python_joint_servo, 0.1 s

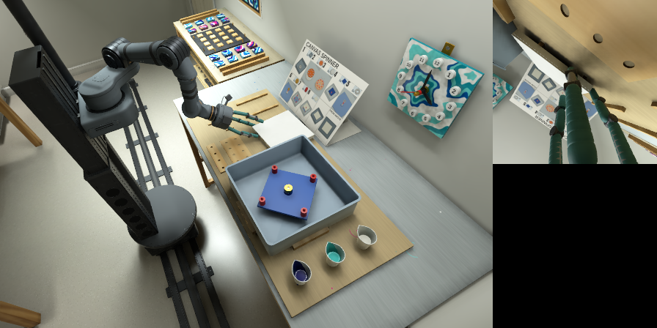R joints -40 91 72 114 -10 -74 107, 602 -214 871, 80 -28 -53, -50 17 -85, 65. Torso joints 828. Base. Camera 243 -1062 1737, 20 60 -77, 90 -42 -9
arm.servo_j([-0.695, 1.595, 1.253, 1.983, -0.180, -1.288, 1.871])
arm.gripper.move(0.065)
torso.move(0.828)
base.move(0.000, 0.000, 0.000)

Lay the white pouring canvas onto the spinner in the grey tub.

arm.servo_j([-0.637, 1.585, 1.254, 1.966, -0.277, -1.268, 1.866])
